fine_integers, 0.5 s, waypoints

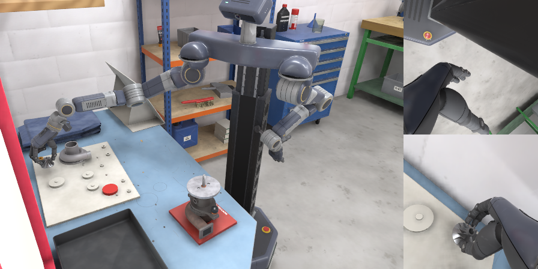R 532 -667 75, 2 -1 -100, 87 -49 2, 33, tips 15 21 124, 23 69 125, 6 69 125, -10 40 60, -21 40 54. L -147 184 9, -91 39 -14, -2 29 96, 96, tips 15 12 123, 21 -106 124, 4 -106 125, -13 -107 122, -28 -104 102. Base. Camera 1289 372 869, -79 -35 -50, -42 91 3
53172,-66650,7450,26910,15803,145,3306,1520,2111,12397,2345,6889,12498,632,6945,12520,-960,4016,6027,-2066,4007,5447,-14717,18395,944,8267,-16919,-12418,9600,1507,1200,12308,2108,-10567,12423,401,-10621,12530,-1253,-10689,12155,-2813,-10438,10221,0,0,0

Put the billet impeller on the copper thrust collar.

55449,-58377,15387,25989,17444,190,1834,1625,3924,12009,2246,6094,12298,632,6148,12220,-955,4133,5668,-2073,4008,5204,-14709,18505,888,8273,-16930,-12411,9600,1507,1200,12309,2108,-10567,12423,401,-10621,12530,-1253,-10689,12155,-2813,-10438,10221,19,29,-1
